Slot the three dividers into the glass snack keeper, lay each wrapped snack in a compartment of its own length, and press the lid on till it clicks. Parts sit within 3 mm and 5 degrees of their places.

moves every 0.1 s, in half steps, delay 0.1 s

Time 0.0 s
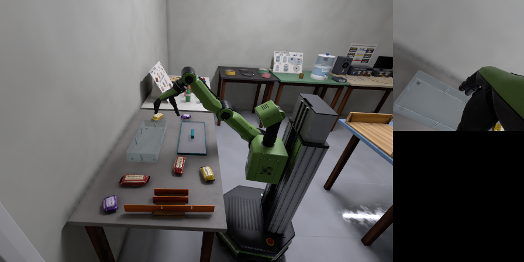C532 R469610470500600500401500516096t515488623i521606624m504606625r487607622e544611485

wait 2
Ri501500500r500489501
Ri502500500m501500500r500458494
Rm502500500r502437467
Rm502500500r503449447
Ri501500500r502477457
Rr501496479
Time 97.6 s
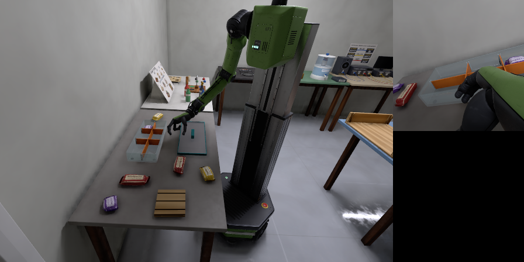C532 R480648482493558419401505512062t515508624i523586626m506585626r490541566e556583556

R530510369509494503500
R530512377510492502500
R521524412510492502500
R514536450511492500500
R507526481508494501500
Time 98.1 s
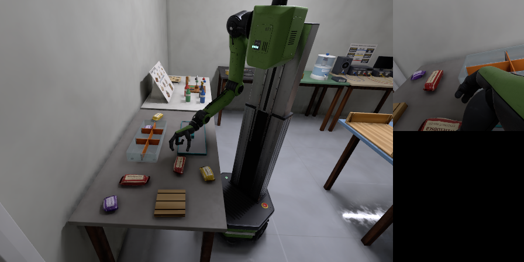C532 R487652448495564423400500506062t515508624i523586626m506585626r490541566e563592529

R502510494
hold
hold
hold
hold
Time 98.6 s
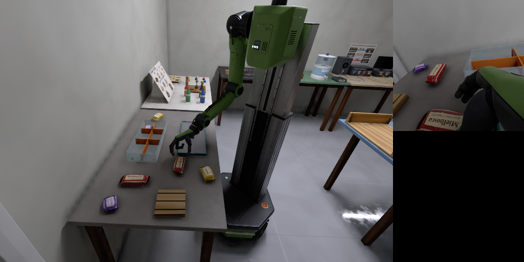C532 R488655445497567426400500504062t515508624i523586626m506585626r490541566e562593525

R499500502
R499500504
hold
hold
hold
R500520500
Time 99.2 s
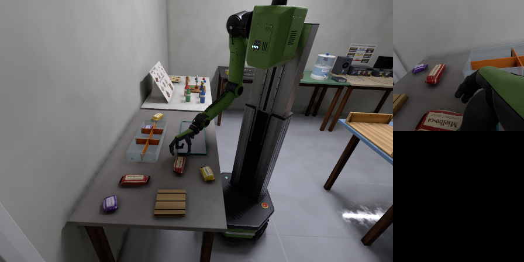C532 R488655445497567426400500504062t515508624i523586626m506585626r490541566e562593526

R500538500
R498544499
R499540502
R499524502
hold
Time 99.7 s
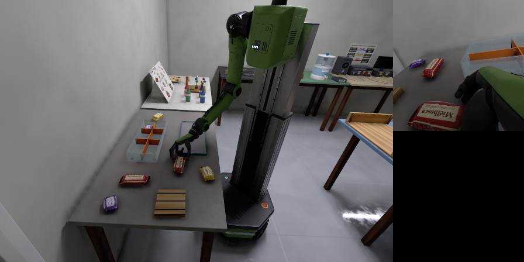C532 R488663445497567426400499504062t515508624i523586626m506585626r490541566e559593522

R500500500
hold
Rt500504500i500497500m500495500
Rt500512500i500489500m500488500
Rt500512500i500489500m500487500
Rt500511500i500488500m500487500
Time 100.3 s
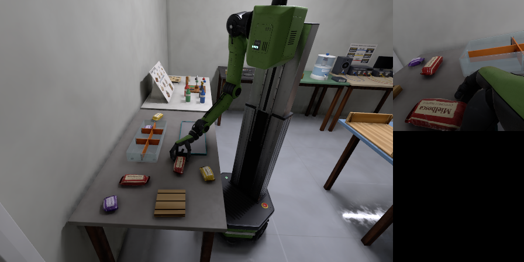C532 R488665446497567426400500504054t515512625i523582626m506580626r490541566e558593522

Rt500499500i500497500m500498499
Rt501508499i500498499m500496498r500500499
Rt501517497i499496499m500493497r500500497
Rt502523496i499493499m500490497
Ri499492499r500500497
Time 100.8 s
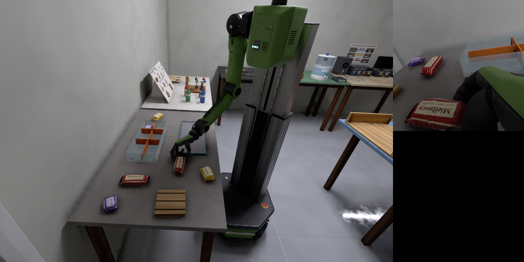C532 R488665446497567426400500504046t515515625i524576625m506576626r490541565e558593522

Rt501521496i499489498m500487496r500500497
hold
Rr500500497
hold
R500496500r500501497
R500474500501500498500
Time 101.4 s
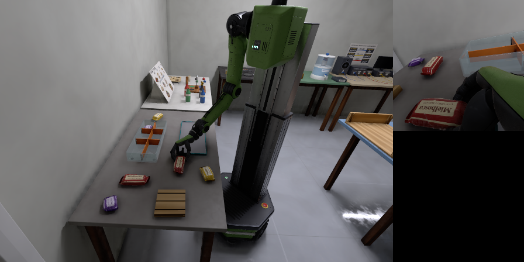C532 R488665446497567426400500504045t515516624i524575625m506575626r490541560e558593522

R496452505501502498500
R481444540501504498500r500501498
R465446581503508497500
R453452606506508496500
R446456614508508496500
